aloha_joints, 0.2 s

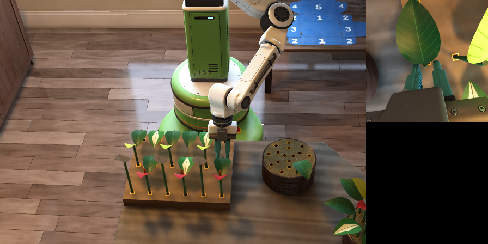R joints -75 62 112 94 -47 -55 -35, 773 125 857, 35 0 -94, 0 -100 0, 22. Torso joints 583. Base. Camera 2089 247 2351, -70 -13 -71, -11 99 -8
[-1.310, 1.086, 1.961, 1.645, -0.818, -0.966, -0.609, 0.23, 0.583, 0.000, 0.000, 0.000]

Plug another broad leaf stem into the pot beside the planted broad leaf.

[-1.296, 1.065, 1.961, 1.600, -0.812, -0.943, -0.594, 0.23, 0.583, 0.000, 0.000, 0.000]
